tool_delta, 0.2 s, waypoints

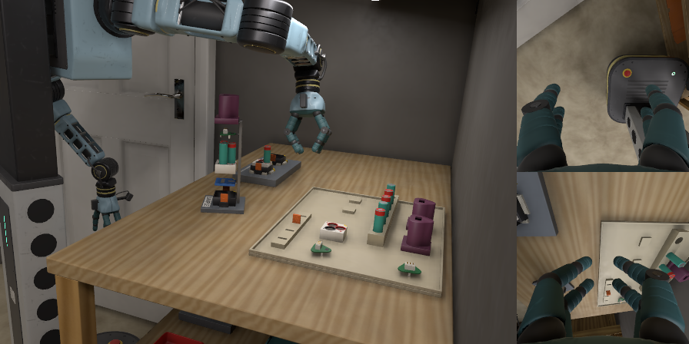R 132 242 1100, 4 95 -31, 94 -14 -31, 28, tips 19 -22 131, 19 22 131, -19 22 131, -19 -21 131. L -475 636 1428, 0 100 0, 64 0 -77, 112, tips 19 66 131, 19 -66 131, -19 -66 131, -19 66 131. Base. Camera 1224, 1 27 96, 100 -5 0

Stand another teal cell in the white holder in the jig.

R469561518507504537500t500500500i500500500m500500499r500500500 L500500500500500500500r500500500 B500500500
